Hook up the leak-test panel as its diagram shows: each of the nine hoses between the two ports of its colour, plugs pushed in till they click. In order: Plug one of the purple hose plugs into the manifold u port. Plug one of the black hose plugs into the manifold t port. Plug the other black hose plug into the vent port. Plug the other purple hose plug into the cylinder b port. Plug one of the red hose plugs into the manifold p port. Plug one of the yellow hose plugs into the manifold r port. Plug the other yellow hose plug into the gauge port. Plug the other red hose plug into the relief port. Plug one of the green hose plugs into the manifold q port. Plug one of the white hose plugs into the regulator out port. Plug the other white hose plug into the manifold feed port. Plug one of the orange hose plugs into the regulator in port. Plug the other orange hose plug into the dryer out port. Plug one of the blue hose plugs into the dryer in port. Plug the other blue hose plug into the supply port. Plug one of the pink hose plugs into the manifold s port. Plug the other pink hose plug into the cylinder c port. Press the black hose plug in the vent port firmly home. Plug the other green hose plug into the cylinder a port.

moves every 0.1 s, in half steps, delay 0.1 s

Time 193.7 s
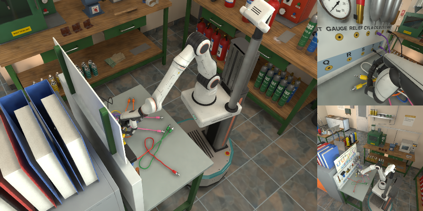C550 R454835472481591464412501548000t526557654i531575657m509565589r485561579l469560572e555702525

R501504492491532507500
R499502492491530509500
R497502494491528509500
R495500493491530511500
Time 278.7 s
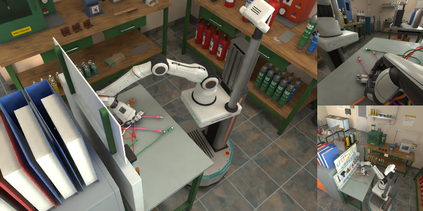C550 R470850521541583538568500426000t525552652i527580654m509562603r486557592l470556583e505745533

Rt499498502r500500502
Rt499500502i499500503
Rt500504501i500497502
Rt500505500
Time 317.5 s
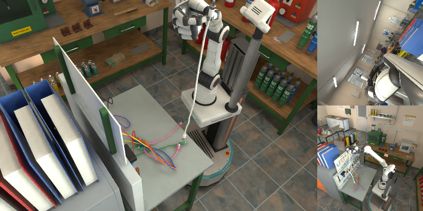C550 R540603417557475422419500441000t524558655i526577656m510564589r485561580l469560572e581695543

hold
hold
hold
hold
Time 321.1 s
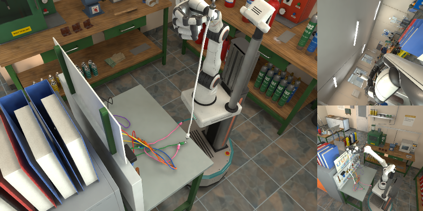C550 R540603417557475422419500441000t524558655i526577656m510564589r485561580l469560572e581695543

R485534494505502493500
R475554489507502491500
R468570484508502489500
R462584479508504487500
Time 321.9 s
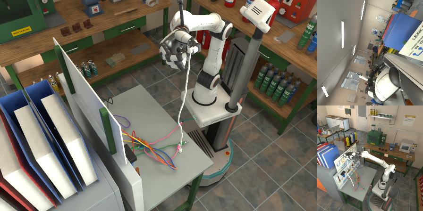C550 R527632409547472416417519447000t524558655i526577656m510564589r485561580l469560572e587695549

R460590479502512484500
R461590477504514486500
R461590477504514486500
R460590479504516486500
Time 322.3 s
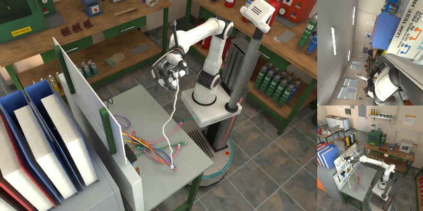C550 R518652403535468412415529456000t524558655i526577656m510564589r485561580l469560572e588695551

R462590481506518487500
R472594484508518487500
R481594493509516489500
R493596505515518496500
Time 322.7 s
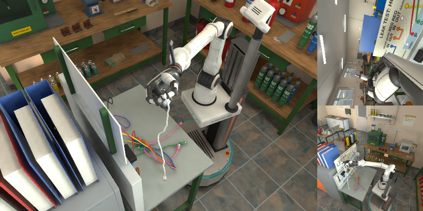C550 R509673398520469407414539468000t524558655i526577656m510564589r485561580l469560572e588695551

R504596515518518502500
R519588523519516507500
R528580530519514511500
R534576533521514513500i503486492
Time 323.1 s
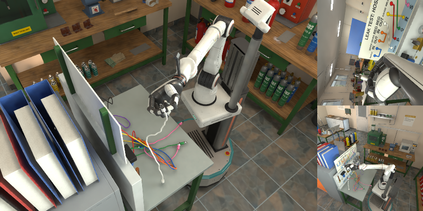C550 R511693402509482402410540485000t524558655i526577656m510564589r485561580l469560572e591696556

R534582533521512513500
R536584535521510511500
R538580537519510509500
R538580537517510506500
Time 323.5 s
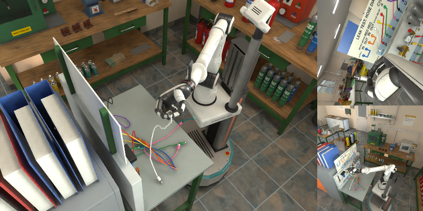C550 R518712409500497400406533499000t526558655i528577657m510564589r485561580l469560572e594698566

R536582537516508502500
R527584538516508498500
R517584541519510496500
R505582541521512497500
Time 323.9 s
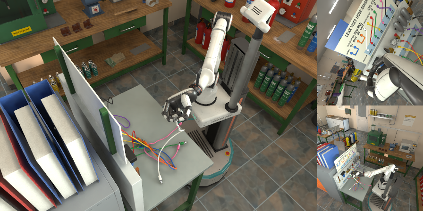C550 R524731418492510401406531511000t526558655i528577657m510564589r485561580l469560572e594700574

R493580541520514499500
R482580542522516499500
R472576543525520497500
R466572542527520497500
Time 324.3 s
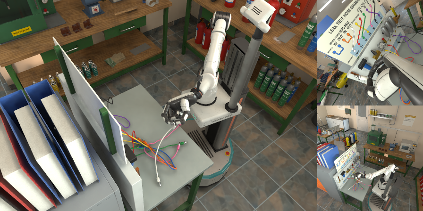C550 R521750428481526405408529527000t526558655i528577657m510564589r485561580l469560572e593701577

R462570541527522497500
R461570539527522495500
R459566535529522496500
R457560533529522496500
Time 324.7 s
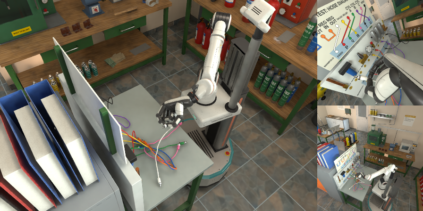C550 R513767438468544416415524546000t526558655i528577657m510564589r485561580l469560572e592699571

R454558528527522495500
R451550522527522495500
R445550519527524495500
R441548517525524493500
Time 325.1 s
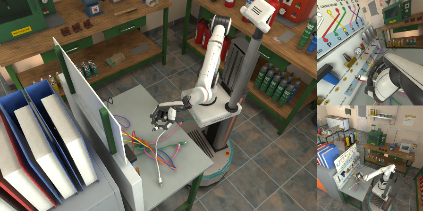C550 R502781444457561434424515563000t526558655i528577657m510564589r485561580l469560572e588696558

R436546514525524493500
R430544511523526493500
R422548510521526495500
R418548509519524494500
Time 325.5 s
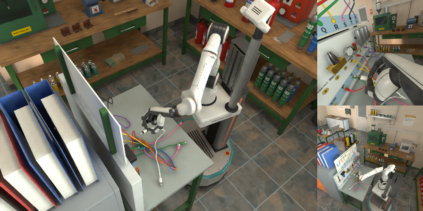C550 R487792448451574455438506578000t526558655i528577657m510564589r485561580l469560572e581695539

R418546507515522496500
R423538500508518497500
R428530493504514499500
R440520484502508502500
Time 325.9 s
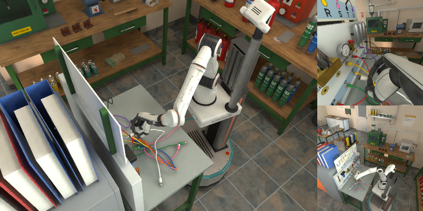C550 R470803449449580470450500587000t526558655i528577657m510564589r485561580l469560572e569700520

R452510478499504504500
R459504474
R463502477
R467500477
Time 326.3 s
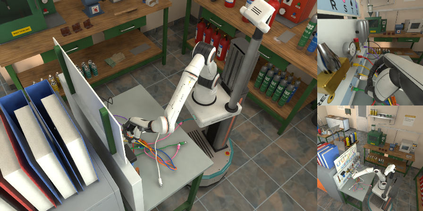C550 R459806444447580473453499588000t526558655i528577657m510564589r485561580l469560572e561706511

R472500480
R485498490
hold
hold
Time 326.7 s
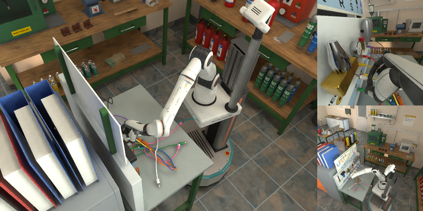C550 R454807440447580472453499588000t526558655i528577657m510564589r485561580l469560572e558709506

hold
hold
hold
hold
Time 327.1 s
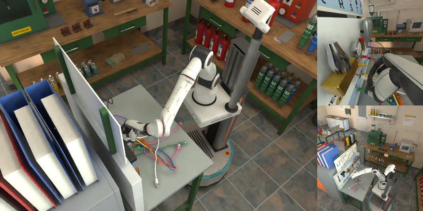C550 R454807440447580472453499588000t526558655i528577657m510564589r485561580l469560572e558709507

R502496502
hold
hold
R502498502
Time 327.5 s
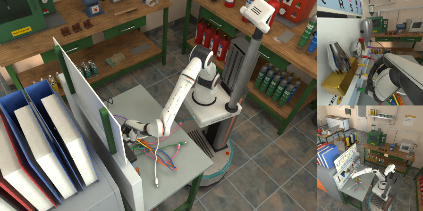C550 R454807440447580472453500588000t526558655i528577657m510564589r485561580l469560572e558709507

hold
hold
R497500506503494496500
R493502507505490495500
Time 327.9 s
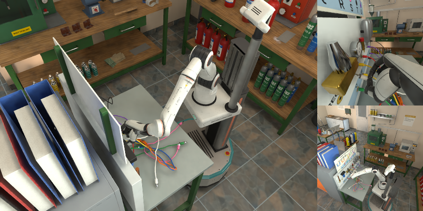C550 R454807440447580472452499588000t526558655i528577657m510564589r485561580l469560572e558709507

R489502509505486493500
R489502509508480489500
R489500509509480489500
R491500509509480491500
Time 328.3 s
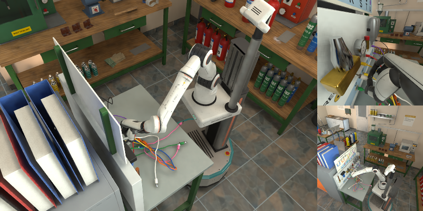C550 R452808441457585471442498581000t526558655i528577657m510564589r485561580l469560572e557708509

R493502507507484493500
R493502509505490495500
R495500505503494496500
hold
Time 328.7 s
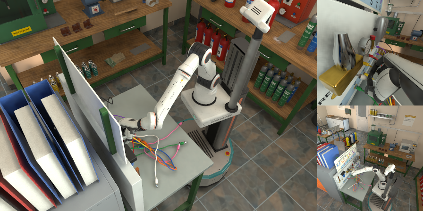C550 R451809442464589471433498575000t526558655i528577657m510564589r485561580l469560572e556707511

hold
hold
hold
R498496500
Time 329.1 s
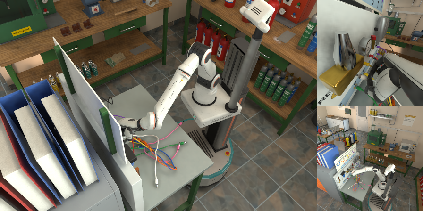C550 R450809442465589471433498574000t526558655i528577657m510564589r485561580l469560572e556707511

R493494495
R493494495
R494496497
R496496497
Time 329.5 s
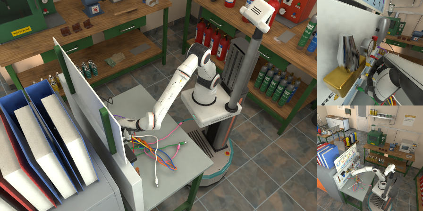C550 R449809441465589471433498574000t526558655i528577657m510564589r485561580l469560572e555708510

R498494498
hold
hold
R500498502
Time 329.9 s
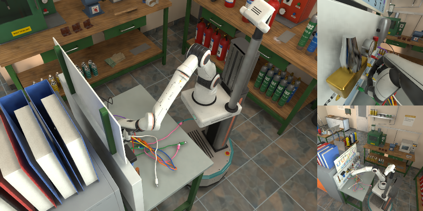C550 R449808440465589471433498574000t526558655i528577657m510564589r485561580l469560572e555708510

hold
hold
hold
R504496501495504505500
R506494497491506509500t502519489i502481489
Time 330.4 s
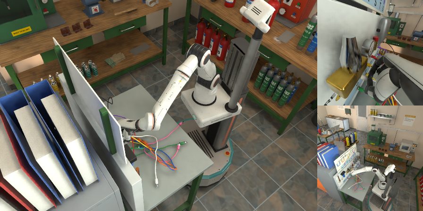C550 R448809440465589471433498574000t526558655i528577657m510564589r485561580l469560572e555708510

R507492495489506511500t502521488i502480488
R507492495489506511500i503480487
R507492495491506511500
R505492495491508511500
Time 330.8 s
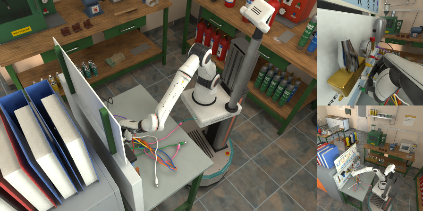C550 R449807439457584466437499577000t524558655i526577657m510564589r485561580l469560572e557707510

R503492494491508511500t504521487
R503494494491506509500
R501494496493502505500
R500496500
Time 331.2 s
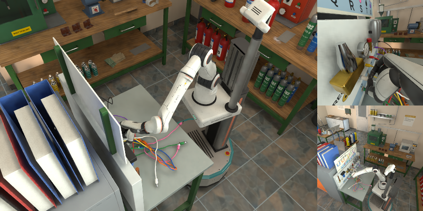C550 R450806437449577463441500581000t524558655i526577657m510564589r485561580l469560572e558707509

hold
hold
hold
R496498501497502504500
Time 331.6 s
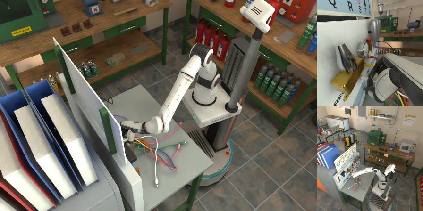C550 R450806437448577462441500581000t524558655i526577657m510564589r485561580l469560572e558707509

R494498499497502506500
R492498497497500504500
R490496497
R490498497
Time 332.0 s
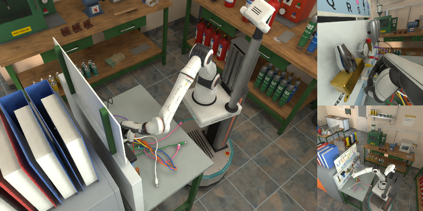C550 R449806436446575461442500581000t524558655i526577657m510564589r485561580l469560572e558708509

R492496497500500502500
R489496494
R487496492
R485496492
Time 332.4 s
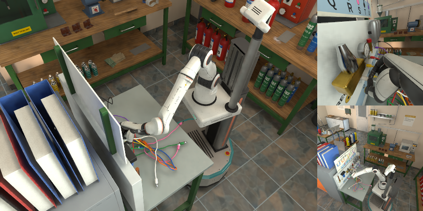C550 R448806436446574461442500581000t524558655i526577656m510564589r485561580l469560572e557708508

R485496490
R485500492
R485498492
hold
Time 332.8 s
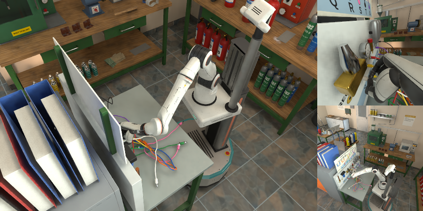C550 R447806435445574461442500581000t524558654i526577656m510564589r485561580l469560572e556709507

hold
R493498495
R498498500
R503498504
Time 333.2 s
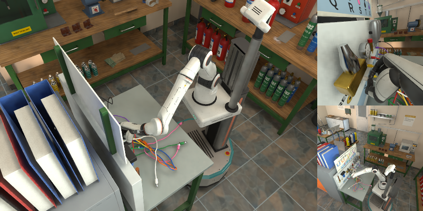C550 R447806435445574461442500581000t524558654i526577656m510564589r485561580l469560572e557709508

R505498507
R505498507
Rt503520489i504481489
Rt502516492i503485492m500500499r500501498l500500499
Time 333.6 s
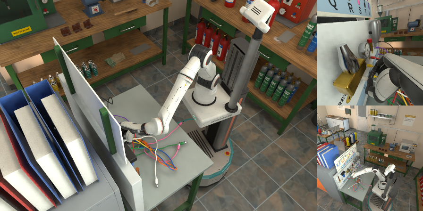C550 R448806435446574461442500581000t524558655i526577657m510564589r485561580l469560572e557708508

Rt502514492i503486492
Rt502514492i503486492
Rt502510494i502490494
Rt501513493i501488493
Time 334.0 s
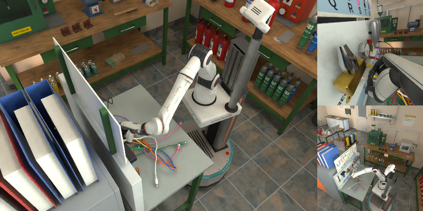C550 R448805436446574461442500581000t525558655i527577657m510564588r486562578l468560571e557708508

Rt502515492i502486492m500500501r500500501
Rt503517490i503484490l501500501
Rt503519489i504482489
hold
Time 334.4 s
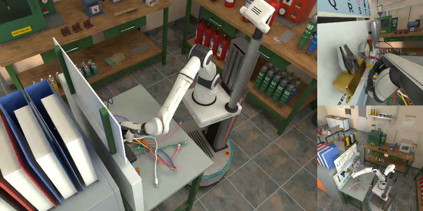C550 R448806436446574461442500581000t525558655i527577657m510564589r486562579l468560572e557708508

Rt503518490i504483490
Rt503520488i504481488
Rt504522487i505479487
Rt503519489i504482489m500500501r500499501l501499501
Rt502506494i502494494m499501505r500497505l501498505
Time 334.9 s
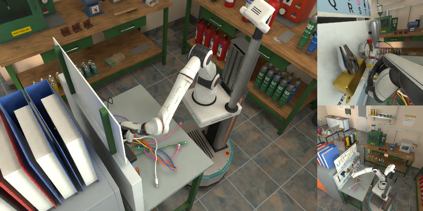C550 R448805436446574461442500581000t524558655i526577657m510564589r486562579l469560572e557708508

Rt500491498i499507498m499500510r500497510l501497509
Rt500485500i498512500m500498510r500497511l501497510
Rt500484501i498514501m500499507
Rt500491501i499507501r500499504
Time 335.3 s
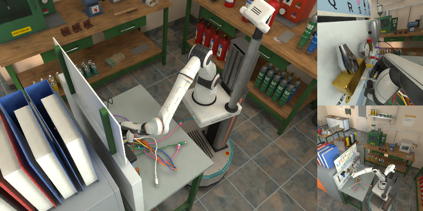C550 R448806436446574461442500581005t524548654i525586656m509563599r486558591l469556582e557708508

Rt500498500m500500503r500500502l501500502
Ri500499500m500500503
R507488507m500500503r500500501
R518472514m500500502
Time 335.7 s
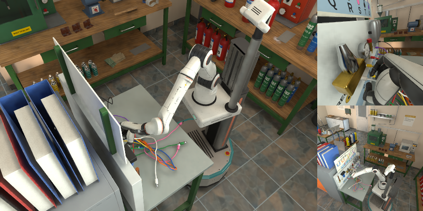C550 R448806436446574461442500581013t524543654i525590656m509563603r486557593l470556585e557708508

R535460527m500499502
R550456537
R557458542
R563464546
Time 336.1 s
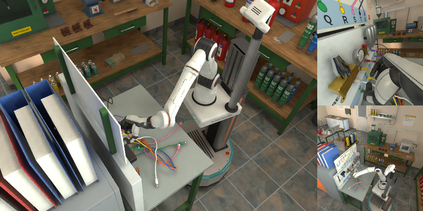C550 R457797442445574461441500581012t524543654i525590656m509562605r486557594l470556585e564703516

R559474544
R544480532
R526488519
R511496509
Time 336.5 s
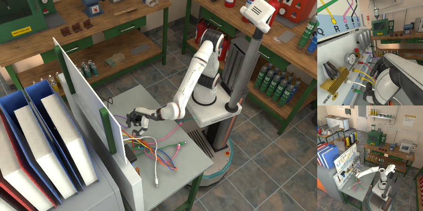C550 R468792450445574461441500581012t524543654i525590656m509562605r486557594l470556585e572698527

hold
hold
hold
R515508490500496500500t500505500i500495500
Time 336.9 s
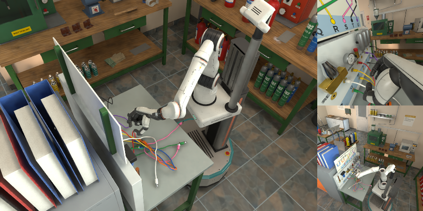C550 R469792450445574461442500581012t524543654i525590656m509562605r486557594l470556585e573698528

R531518476500492498500
R541524465502482498500i501495500
R545528462504472499500t500502500i501495500
R548530460504466499500t500502500i501495500
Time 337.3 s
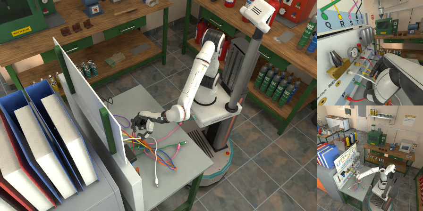C550 R476796443450575457434499575005t524548654i525585657m509562605r486557594l470556585e574698527

R547528462504464497500t500502500i500495500
R547528462504462497500t500503500i500496500
R545528462503464496500t500504500
R543532461503464496500t500504500
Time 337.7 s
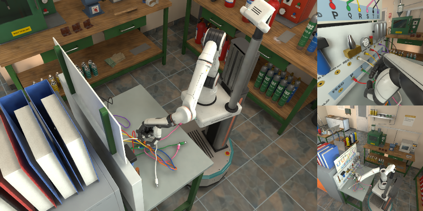C550 R487803434464578449416497554000t524551655i526580657m509562605r486557594l470556585e576697528

R539536463503462496500t500501499i500497499l500500499
R535542464503462496500t501505497i502493496m500500497r500500497l500500497
R528548469504464497500t500501500i500499499m500500501r499500500l500500499
R522550473502466498500i500502501r500500501l500500501
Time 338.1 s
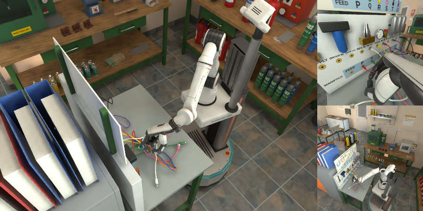C550 R496812425481581444405498530000t525555653i527575655m509561603r486557592l470556583e575697527

R517552476502468498500i499504502
R513546481502472498500
R510542485503476496500
R510548485501478496500
